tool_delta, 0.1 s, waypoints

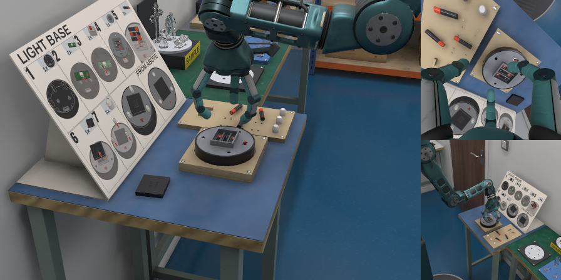R 33 515 987, 0 100 0, -25 0 -97, 77, tips 0 -54 153, 38 22 150, -37 21 150. Base. Camera 1424, 0 51 86, 100 0 0

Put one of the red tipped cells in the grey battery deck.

R496465500500500497466t500517490i484491486m516491487 B500500500
